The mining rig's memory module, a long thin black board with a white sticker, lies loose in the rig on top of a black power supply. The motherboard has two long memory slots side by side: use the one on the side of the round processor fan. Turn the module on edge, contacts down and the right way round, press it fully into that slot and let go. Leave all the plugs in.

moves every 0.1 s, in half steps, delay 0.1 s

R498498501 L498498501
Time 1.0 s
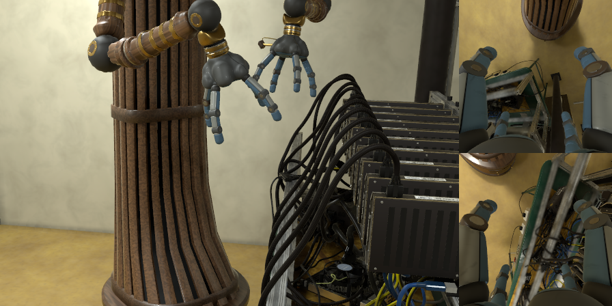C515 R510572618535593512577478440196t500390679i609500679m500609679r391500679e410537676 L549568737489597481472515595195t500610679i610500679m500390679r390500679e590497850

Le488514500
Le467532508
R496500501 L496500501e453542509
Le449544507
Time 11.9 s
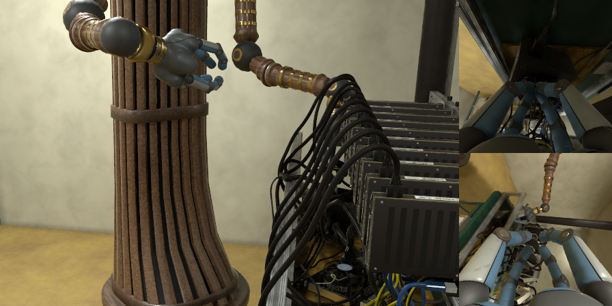C515 R491539593565531569566433467029t500475679i524500678m500524679r476500679e403510641 L581622655493587451579535551005t500512678i512499679m500488678r488501678e517544767

L489452524i478503486r519497488
L483442528
L477434534
L474430534
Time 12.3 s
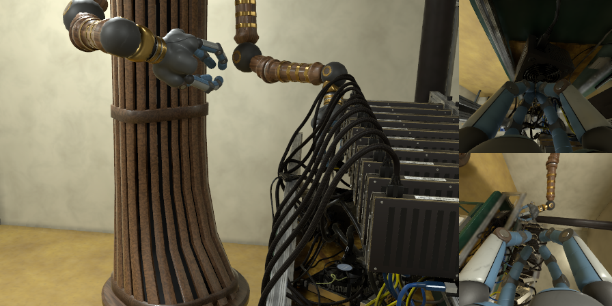C515 R491539593565531569566433467029t500475679i524500678m500524679r476500679e403510641 L577608662494587451579534551005t500512678i512499679m500488678r488501678e518547780

L471426529
L469422523
L467416515
R503502505 L466414506i478504486r519496488
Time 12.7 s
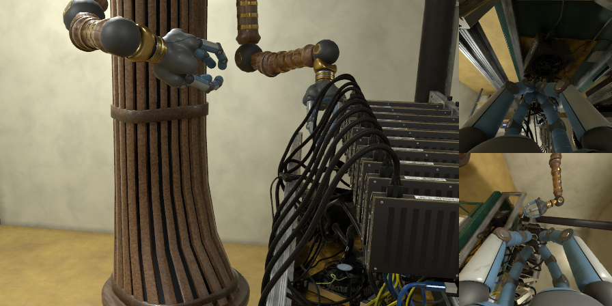C515 R491538593565531569566433467029t500475679i524500678m500524679r476500679e403510641 L570591666494587451579534551005t500512678i512499679m500488678r488501678e520547789

R505506508e503492493 L464412500
R512512514502500499500e500492493 L467412493
R517518518e505498497 L470410484
R520524520502500499500e511506502 L472418475499504503500e472494428
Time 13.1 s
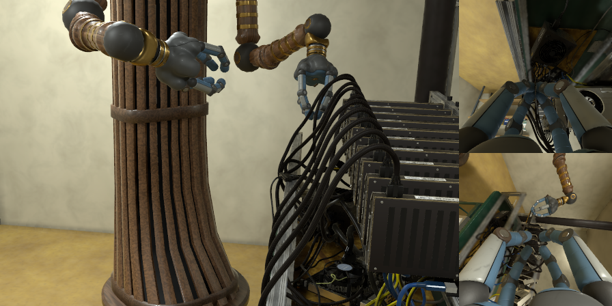C515 R494542595565530569566433467029t500475679i524500678m500524679r476500679e403510641 L563571664494587451579535551005t500512678i512499679m501488678r488501678e518547784

R523524521 L470432472499510503500
R524524522502500499500 L465456468500518500500
R523524523 L466478463500526500500
R523524523501500497500 L462492460500532500500
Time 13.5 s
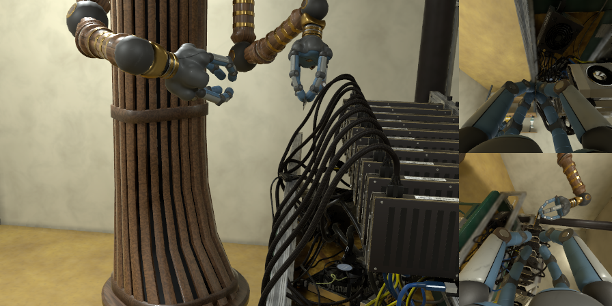C515 R499548599566528570565432466029t500475679i524500678m500524679r476500679e406513643 L555561657487587452585535540005t500512678i512499679m501488678r488501678e513545770

R524524522 L459496460500534500500i478505486r519495488
R523524521502500499500 L461496459500532500500
R520522520 L461496459500532500500e483476434
R518518520 L461496459500532500500e486476435
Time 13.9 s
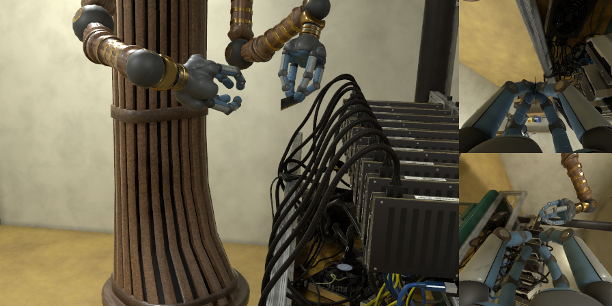C515 R504553603566526570564432465029t500475679i524500678m500524679r476500679e409515645 L546560647475587457592535517005t500512678i512500679m501488678r488501678e510541757

R513514516500500500500 L459496460500532500500e491476439
R507506510 L468496469500526500500e496478450
L479496478498518501500e497482463
L489498490498510501500
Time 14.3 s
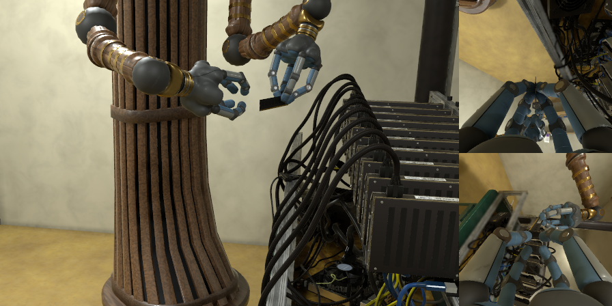C515 R506556605566526571564432465029t500475679i524500678m500524679r476500679e410516646 L539560639467587463594535499005t500512678i512500679m501488678r488501678e508537748

L496498501500504500500
hold
Li478506485m498520487r518494488
L499498503
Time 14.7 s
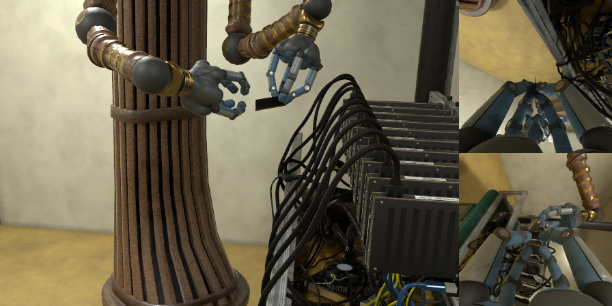C515 R505555605566526570564432465029t500475679i524500678m500524679r476500679e410516646 L538560639466587464593535496005t500512678i512500679m501488678r488501678e508536746

R502500506
R508500512
R515502519
R522504526
R527506530
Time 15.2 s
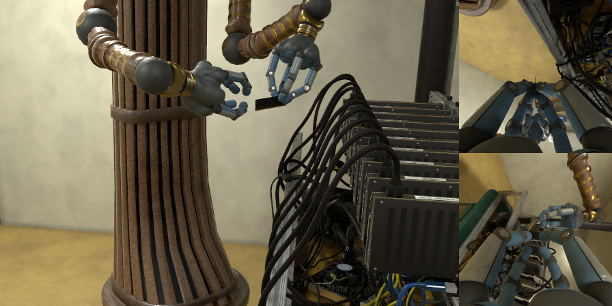C515 R507556606566526570564432465029t500475679i524500678m500524679r476500679e410517647 L537560638466587464593535496005t500512678i512500678m501488678r488501678e508536746

R527506530500498500500
R527508530e510500501 Lt501486492i478507486r518494489
R527508530
R525506531498500501500
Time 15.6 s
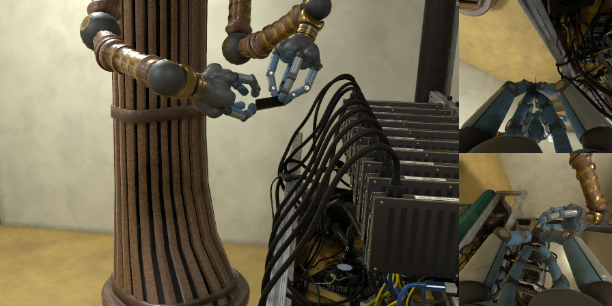C515 R514558613565526571565432466029t500475679i524500678m500524679r476500679e412520650 L538560639466587464593535496005t500512678i512500679m501488678r488501678e508536746

R527506530
R522504526500498500500
R515502519
R508502512
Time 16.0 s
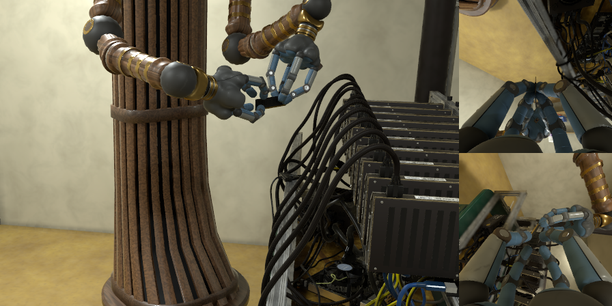C515 R519560618564527572565432467029t500475679i524500678m500524679r476500679e414522652 L537560639466587464593535496005t500512678i512500679m501488678r488501678e508536746

hold
R499498503
Lt501486491i478507485
Rt500501500
Rt500506500i496500500m500495500r505500500
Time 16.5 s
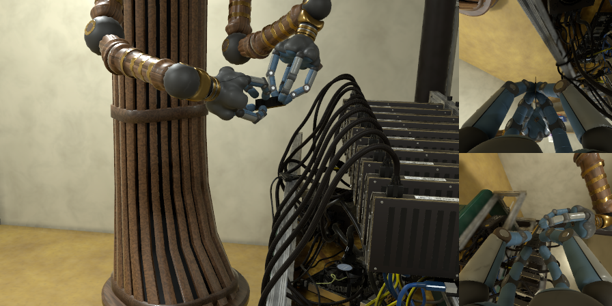C515 R520560619564527572565432467029t500475679i524500678m500524679r476500679e414522652 L537560638466587464593535496005t500512678i512500679m501488678r488501678e508536746

hold
Rt500506500i495500500m500495500r505500500
Rt500506500i495500500m500495500r505500500
Rt500506500i495500500m500495500r505500500
